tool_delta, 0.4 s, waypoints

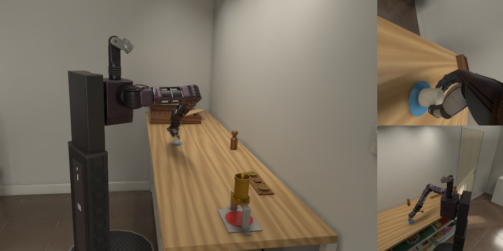R -57 577 1947, 38 88 27, -57 0 82, 33, tips 13 15 105, 20 61 106, 5 61 105, -8 34 53, -18 33 48. Base. Camera 627, 1 25 97, 100 -4 0

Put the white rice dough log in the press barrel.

R483458456507500513485t500503499i500499499m500499500r500500500l500500500 B500500500
